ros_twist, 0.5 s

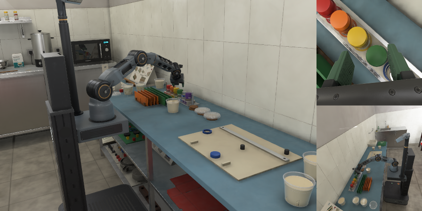R 720 258 925, 44 53 -73, 77 -64 0, 60. Base. Camera -293 -1484 1390, 41 86 -30, 89 -44 -4

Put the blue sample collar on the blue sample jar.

twist: {linear: {x: -0.067, y: -0.219, z: 0.006}, angular: {x: -0.02, y: 0.01, z: 0.06}}
gripper: {position: 0.066}
cmd_vel: {linear: {x: 0.000, y: 0.000}, angular: {z: 0.000}}
